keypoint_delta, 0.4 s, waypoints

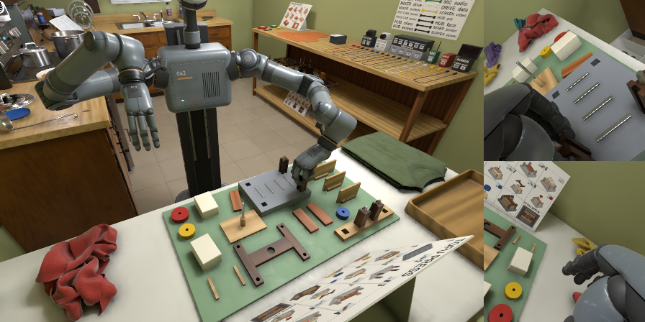R -254 365 613, 0 100 0, 31 0 -95, 96, tips 17 -13 122, 29 106 123, 6 107 125, -18 107 121. L 212 579 670, 1 100 0, 89 -1 45, 18, tips 17 -28 123, 25 -63 125, 6 -62 125, -14 -43 56. Camera 672, 0 60 80, 100 0 0

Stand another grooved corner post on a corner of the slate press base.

R500500500 L500500500504500502496500498t500503500i500497500m500498500r500500500
